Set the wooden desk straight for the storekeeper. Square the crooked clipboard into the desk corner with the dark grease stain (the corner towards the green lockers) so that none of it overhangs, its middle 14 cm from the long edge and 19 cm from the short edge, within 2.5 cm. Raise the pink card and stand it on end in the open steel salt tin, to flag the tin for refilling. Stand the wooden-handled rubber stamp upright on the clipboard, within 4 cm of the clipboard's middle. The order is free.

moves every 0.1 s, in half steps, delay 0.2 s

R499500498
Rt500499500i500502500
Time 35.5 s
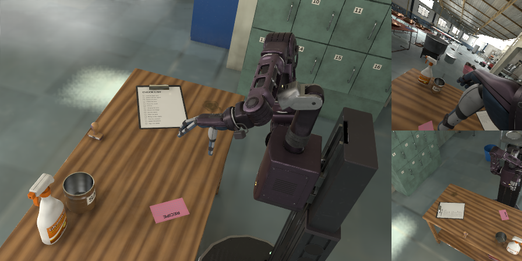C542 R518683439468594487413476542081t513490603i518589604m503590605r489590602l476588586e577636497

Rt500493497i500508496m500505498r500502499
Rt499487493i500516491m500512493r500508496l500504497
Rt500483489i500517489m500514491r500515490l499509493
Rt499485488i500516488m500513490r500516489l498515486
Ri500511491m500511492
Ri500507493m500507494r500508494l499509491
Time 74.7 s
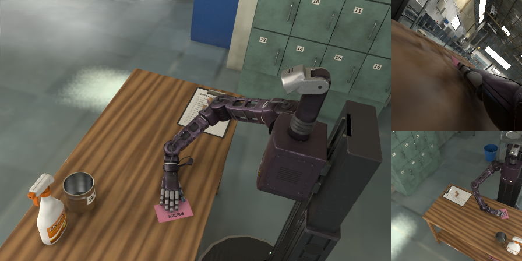C542 R509795470501593463504463407027t547588562i522623579m503632582r485624579l466603571e552732541

R574504499502528499500i501497503r501496504
R572504499502526499500i501496504m501494506r501496505
R574504497502526499500m501494506r501497504l501500501
R571504495503528497500i502497504m501494506r501497504
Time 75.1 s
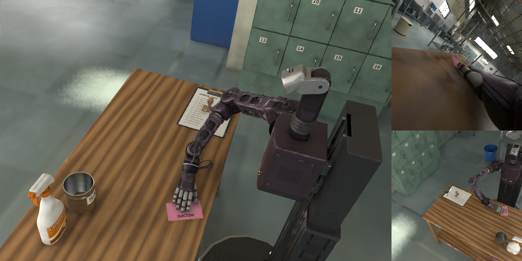C542 R524795470493593464483463409027t547588562i522622579m503631583r484623580l466603571e563730551

R569504494503526497500i502496505m501495506r501496504
R563504495503524497500i502497503r501496504l500500499
R551506499503520497500i501496504m501495506r501496505l499501498e499490504
R535502501504514499500m501494506e507500504
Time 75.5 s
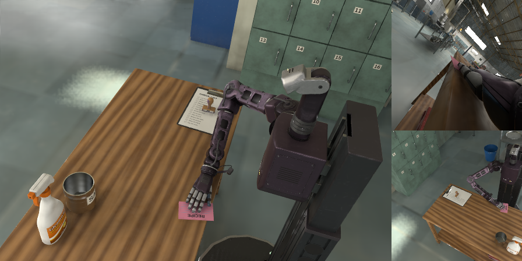C542 R538794469486593465466463414026t547588562i523621580m504630584r485622581l467603572e566724556

R521492501i501496504m501494507l499501499e503494503
R508478498i501496505r501498503e495480505
R501458498i500496504m500495505r501499501l500501499e494468508
R499444498i499501499m500499501r500501499l500501498e495458512
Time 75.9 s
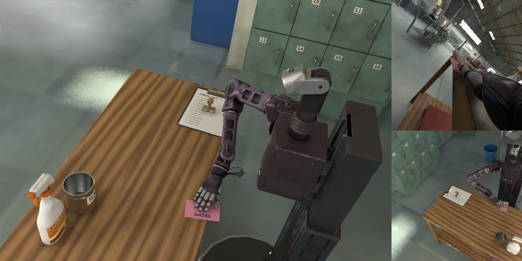C542 R544793469483593467459463417023t547588562i523618583m504627587r485620584l466603572e567723557

R500438500i499503497m499504496r500501498e499456513
R501442498m499505495r499500500e501460512
R501456498i500503498r499500500l500501499
R499472498r500499500
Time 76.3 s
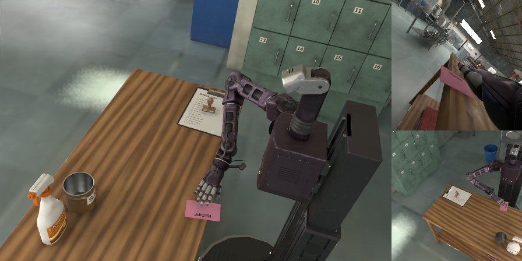C542 R544782469484593468459464416023t547588562i523619583m504626589r486619585l467603572e566715559

R499486498r500500499
Ri500500499l500501498
Ri500501498r500503496
Ri500500499r500505494
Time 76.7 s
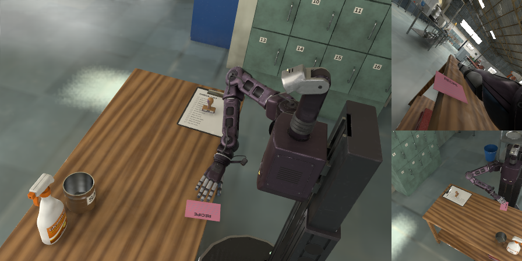C542 R544777469484593468459464416025t547588562i523621581m503628586r486617587l466604571e566710560

Rl500501499
Ri500499501
R499500498l500501499
R498500499l499501498
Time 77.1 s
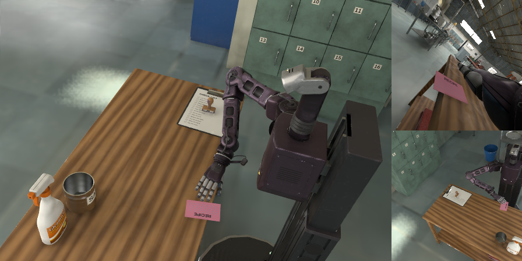C542 R544777469484593468459464416025t547588562i523621581m503629586r486619586l467603572e566710560

hold
hold
Rl500501499
Rl500501499
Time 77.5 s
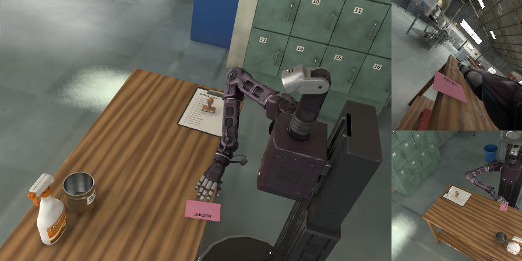C542 R543777469484593468459464416024t547588562i523620581m503629586r486619585l466603572e566710560

hold
Rt506496503i499498504m500499501
Rt518477514i499491510m501492507r500488509l501496504
Rt515452530i498478519m501482514r502448516l504470516
Rt491430539i498476518m502469517r505421492l512439506
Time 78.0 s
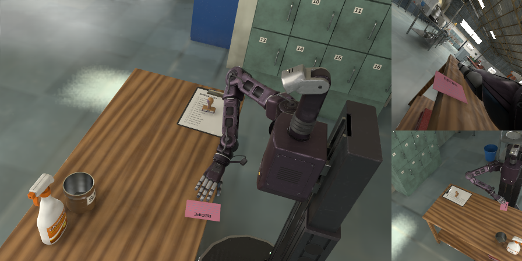C542 R543777469484593468459464416025t548587562i523620582m503628586r486619585l466604571e566710560

Rt453421529m501469512r506429463l515436479
Rt455444516i499487507r505464456l509458466
Rt466468501l505487471
Rt487488497l503500488
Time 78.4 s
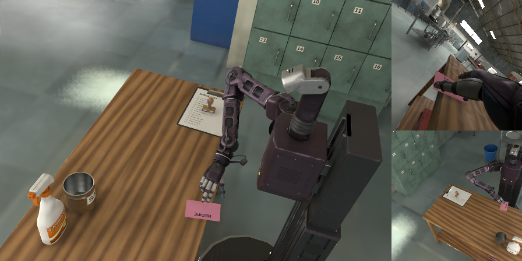C542 R543777469484593468459464416064t549522602i520597601m505599604r490541584l476546580e566710560

R501500496t493501499i500494501m500496500r500500495l501500495
R506498492497504503500t496515500i500484501m500487500r500501496
R514494490489508507500i500485501
R524488487483512513500t499514500i500487500m500488500e577558517
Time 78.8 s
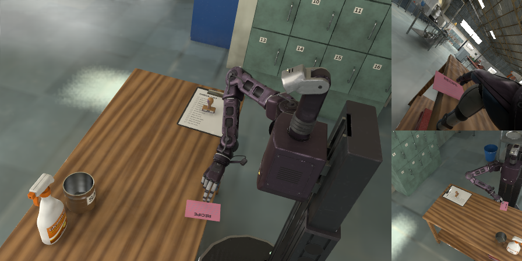C542 R543777469484593468459464416081t516491604i520589604m505590605r492533559l481533551e566710560

R533484483478518518500t500507500i500495500m500488500
R537484482477522523500t500506500i500495500m500489500
R536486480475522523500i500495500m500495500
R532494479475522523500t500503500i500499500m500501500
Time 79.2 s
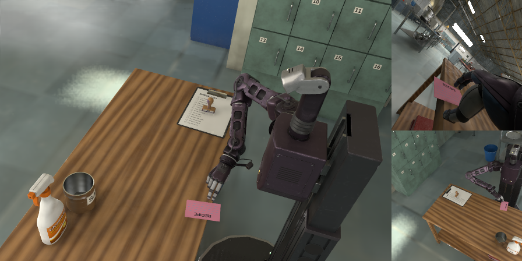C542 R546775467476589461456454423054t513507604i520572605m505576605r492534555l482533550e578721562

R530504480475522521500t500508500i500497500m500499500r500500499l500500499e559556480
R526514481475522521500t500502500i500499500r500499500l501500500
R523520479473522524500t501507500i500495500m500495500r500500499l500500499
R520528480473522524500t500496500i500499500m500499500r500500501l500500501
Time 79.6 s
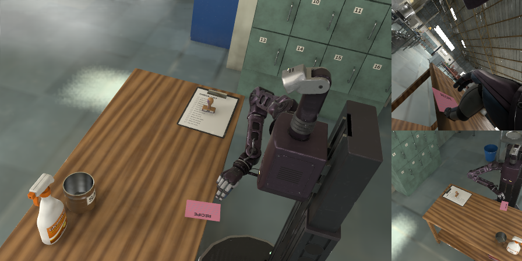C542 R554773463453574452454434441044t513513604i520569605m505569605r492534555l482533550e595733560

R518536481475520523500
R507538479477520521500
R496536476479518520500t500498500
R479528475483514515500
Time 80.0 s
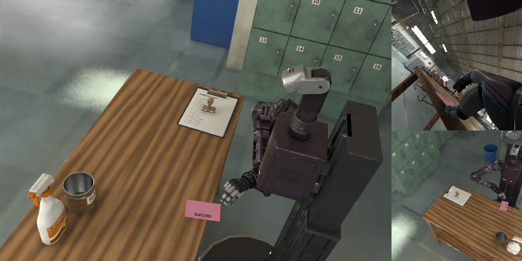C542 R557778459435556449459417462040t513514604i520566605m505566605r492534555l482532550e599746552

R464516474491508506500
R457506478
R458500482
R472500489
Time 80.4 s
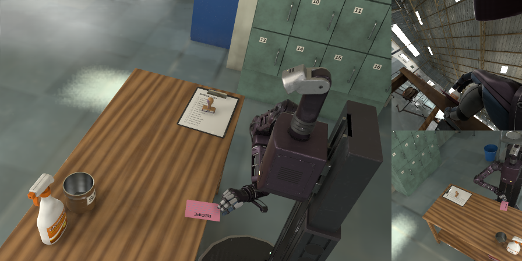C542 R554783454425542450465409477042t513512604i520566605m505567605r492534556l482533550e597755542

hold
hold
hold
R499500498t500505500i500495500m500495500
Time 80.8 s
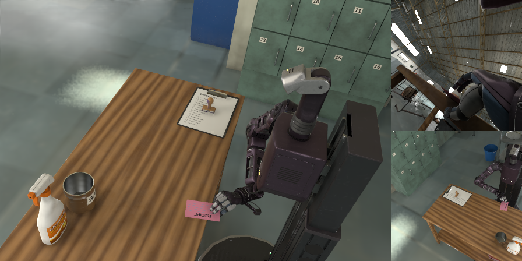C542 R548783452425542450465409477042t513512604i520566605m505567605r492534556l482533550e594757540

hold
Rt500505500i500495500m500495500
Rt500504500i500495500m500495500
Rt500504500i500495500m500495500
Ri500495500m500495500
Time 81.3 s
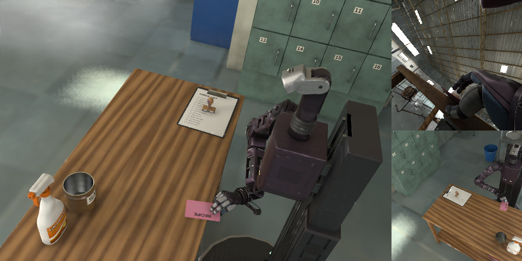C542 R548783452425543450464409477033t513516604i520562605m505562605r492534556l482533550e594757540

Rt500504500i500495500m500495500
Rt500504500i500495500m500495500
Rt500504500i500495500m500495500
Rt500504500i500495500m500495500
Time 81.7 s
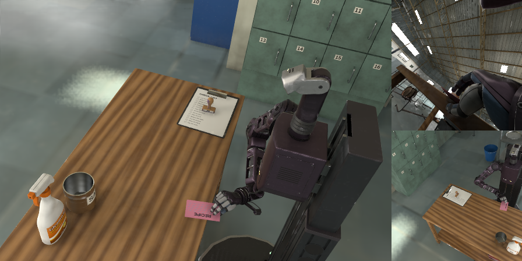C542 R548783452425543450464409477025t513520604i520556605m505557605r492534556l482533550e594757540

Rt500504500i500495500m500495500
Rt500504500i500495500m500495500
Rt500504500i500495500m500495500
Rt500504500i500495500m500495500
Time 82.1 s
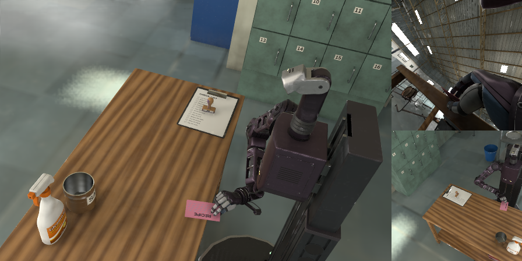C542 R548783452425543450464409477013t513525604i520550605m505550605r492534556l482533550e594757540

Rt500505500i500495500m500495500
Rt500505500m500500499
Rt500504498i499497498m500497498r500500499
Rt501509496i498494497m500494496r500500498l501500498
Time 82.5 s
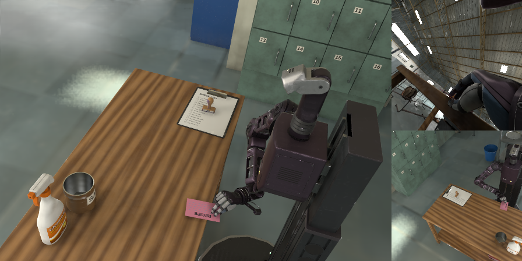C542 R548783452425542450464409477004t513529605i520545606m505546606r492534556l482533550e594757540

Rt501513495i498492496m500491496r500500497
hold
R499494498r500500498l501500498
R499476498r500500498l501500498
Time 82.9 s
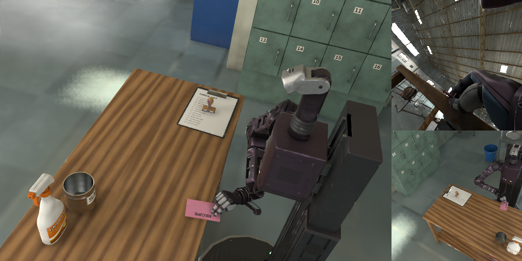C542 R548783452425542450465409477002t513531604i520544605m505546605r492534555l482533549e594757540

R499454498r500500498
R500434500t501512496m498493497r500500498l500500498
R500428500e499482521
R499436498501500502500i497493497r500500498l500500498
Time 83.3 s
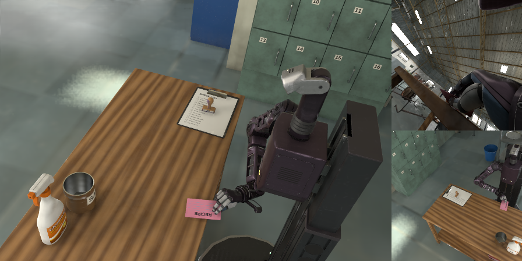C542 R548778452425543450464410477000t513532604i520543605m506543605r492534552l483533547e595755542

R497452497
R498474499r500500498l500501498
hold
hold
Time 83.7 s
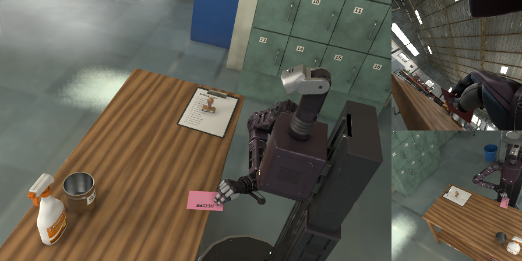C542 R548766452424543450465410476000t513532604i519543605m504542604r492534550l483533545e595753545

R499502498i499492497m500496498r499501499l500501499
hold
hold
R481490497497502495500
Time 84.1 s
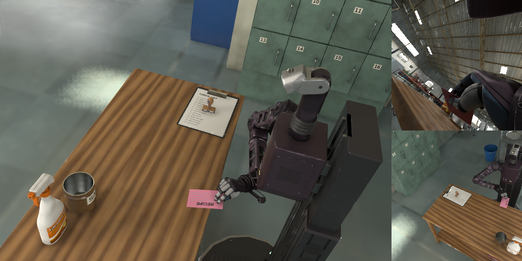C542 R548764452424542450465409476000t513532604i519543605m504542604r492534548l482534543e595752545

R457478495495506491500t501513495r500501499l500501500
R428464495492508486500
R408456496490512480500
R397450495488512478500e433500481
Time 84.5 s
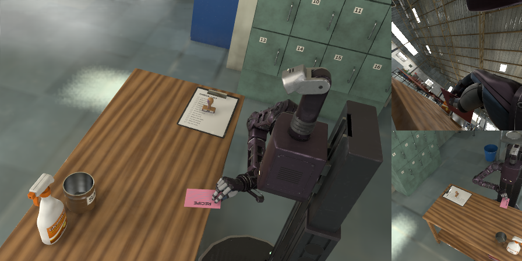C542 R544763452425544451462410479000t513532604i520543605m504542605r491535548l482535543e593753545

R397448495487514476500e418494479
R397448495487514476500e413488476
R395448495487514476500e410482473
R395448493490514478500e409474471
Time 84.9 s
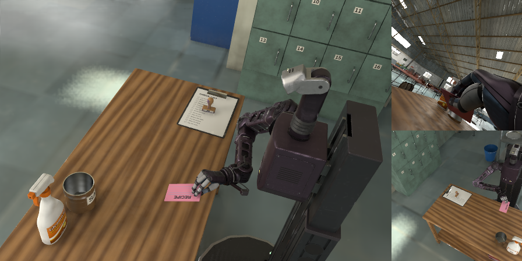C542 R527755451427549452450414488000t513532604i520543605m504543605r491536547l482535543e581753541

R395448495490514478500e411466470
R395448495487514476500e413458470
R394448498487514476500e419454468
R392450498487516475500e423450467
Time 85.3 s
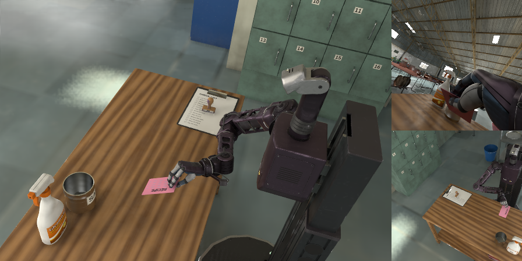C542 R503743450432558454434425502000t513532604i520543605m504543605r491536547l482535543e562748535

R392452500486516473500e428446463
R392454500486516473500e434444462
R391454502486518471500e437440459
R394456506483518469500
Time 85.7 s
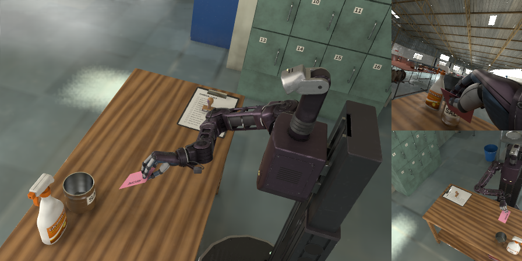C542 R481734450439565455423439516000t513532604i520543605m504543605r491536547l482535543e546738529

R394458508483520469500
R397462509483520469500
R399466509483520469500
R401468510483518469500e459428439
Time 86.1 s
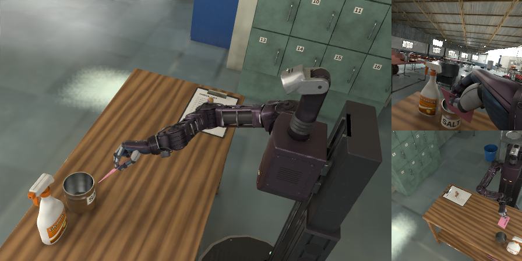C542 R460725451449572454414459532000t513532604i520543605m504543605r491536547l482535543e535726520

R405470509486518471500e462412436
R416478510487518475500e468410434
R428486509490516478500e479416429
R439494510490514480500e489424422
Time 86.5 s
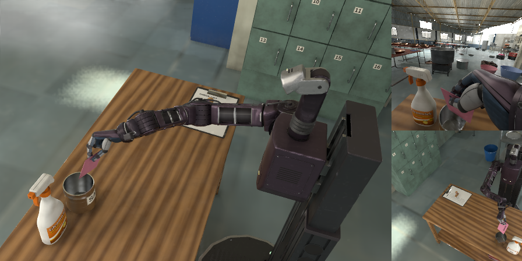C542 R439719453460577450412483545000t513532604i520543605m504543605r491536547l482535543e526712507

R458514507492510488500e494452438
R479532506497506495500e499486465
R491528506
hold
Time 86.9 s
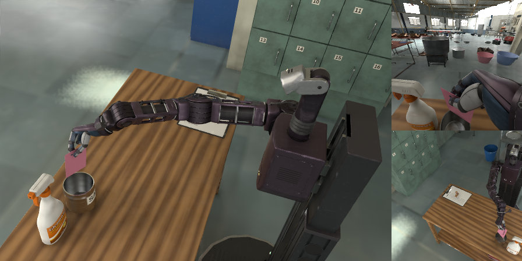C542 R428718454466578448415499553000t513532604i520543605m504543605r491536547l482535543e523697493

hold
hold
Rt500513495i498492496m501497498r500501499
hold
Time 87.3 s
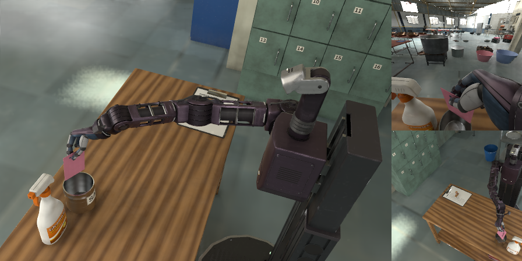C542 R426722455466578448416500554000t513532604i520543605m504543605r491536547l482535543e523698491

hold
R504498499
hold
hold
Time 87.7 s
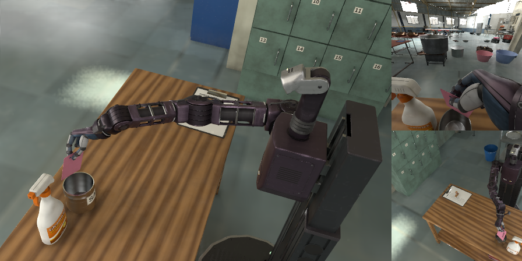C542 R426722455466578448416500554000t512532604i520542605m506544605r491536547l482535543e523698491

hold
R509506494503500495500
R515512486506502490500
R518522481507502486500t502512496m499495498e501490479
R518534481507502486500e500492477
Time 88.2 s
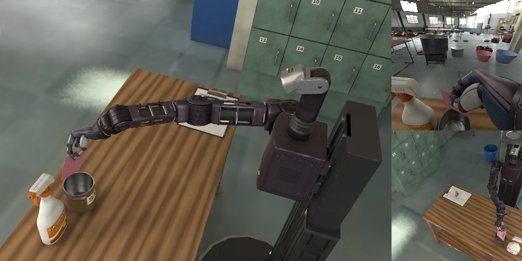C542 R426723455467579448416501554000t512532604i520542604m506544605r491536547l482535543e523698491

R511554489506500490500e502510483
R505576497e501534489
R500586500e504544491
R501588502t503513495i497493497e505544488
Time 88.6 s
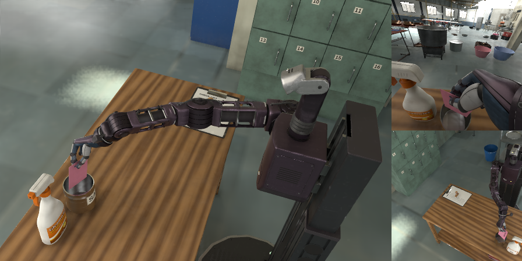C542 R429728452473583452417505556000t512532604i520542604m506544605r491536547l482535543e523698487

R500578500
R500566500
R502550499
R502532499
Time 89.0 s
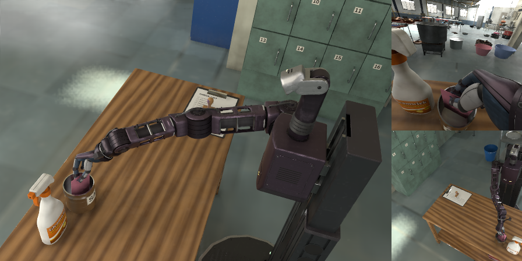C542 R429748452474584452417506555000t513532604i519543605m506544605r491536547l482535543e524706484

R502516501
hold
hold
hold
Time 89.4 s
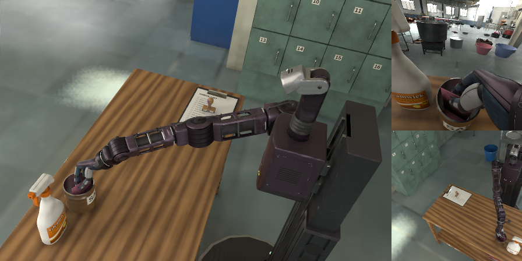C542 R429755452474584452417506555000t513532604i519543605m506543605r491536546l482535543e525709479

R502500499t501506498i500496499m500497499
Rt499500500i500500501m500500501
Rt500498500i500502500m500502500
Rt500496500i499504500m500504500
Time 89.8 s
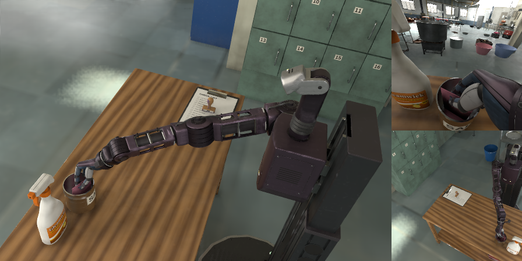C542 R429755452474584452417506555000t513532604i519543605m506543605r492537546l482535543e525709479

Rt500490500i501512499m500514499r500500501l500500501
Rt500488500i500515500r500498505l500498504
Rt500493500i501511500r500499503l500499503
Rt500498500i500505500r500498505l501498504
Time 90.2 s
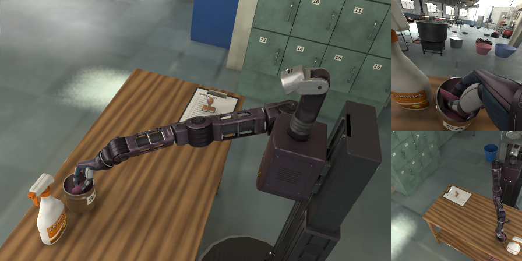C542 R429756452474584452417506555013t513525604i519550605m506552605r492536547l482535543e525710480

Rr500500503l500500502
Rr500500503l500500502
Rr500500502l500500501
Rl500500501
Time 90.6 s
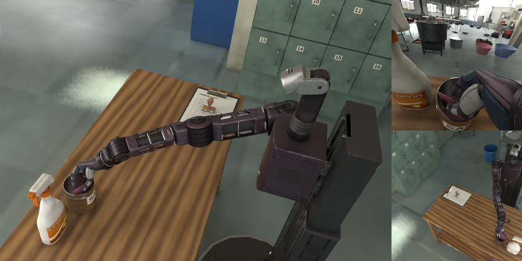C542 R429755452474584452417506555025t513521604i520558605m506558605r492535553l482534548e525710480

Rr500500501
Rr500500501l501500501
R501490498
R501478498
R502464499r500499501l500500501
R502454501
R502452501
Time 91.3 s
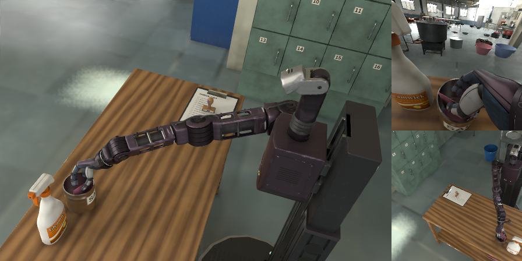C542 R429753452474584452417506555025t513521604i520558605m506558605r492534555l482533549e525709481

R502456499
R501470498
hold
R502496499
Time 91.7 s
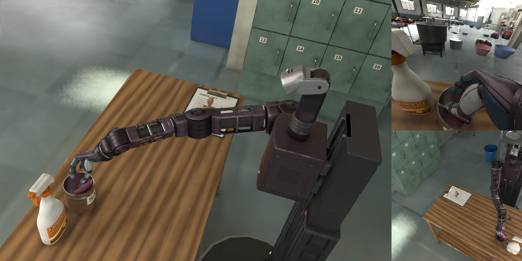C542 R429745452474584452417506555025t513521604i520558605m506558605r492534556l482533550e524705485

hold
hold
R511488501t500493500i500507500m500507500
R524476504t500481500i500519500m500519500e498488561
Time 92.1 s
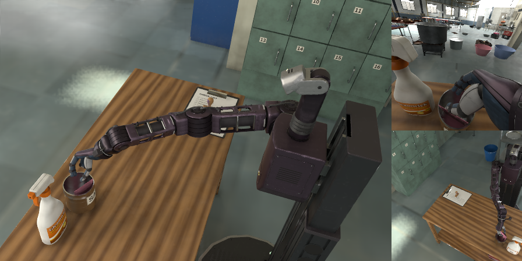C542 R429743452474584452417506555025t513521604i520558605m506558605r492534556l482533550e524704485

R540460510t500472500i500529500m500529501
R553450513t500475499i500524499m500525500
R559442513
R559442511
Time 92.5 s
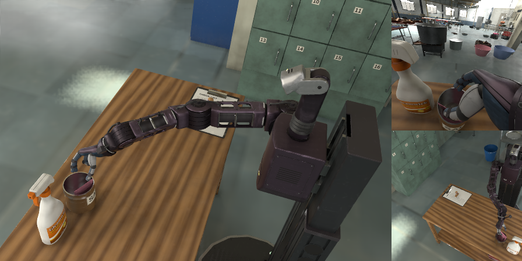C542 R433738453474584452417505555058t513505605i520576606m506575606r492534556l482533550e523702496

R548452510
R533466506
R517482502
R508492498
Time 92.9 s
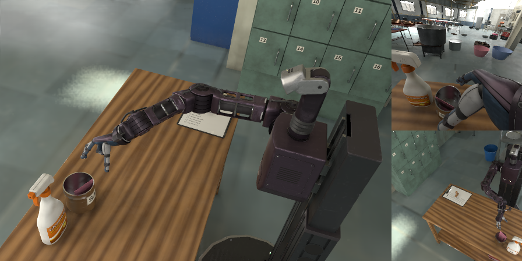C542 R443729455473584452417505556081t513490603i520589605m506590605r492534556l482533550e525697510

hold
hold
hold
hold
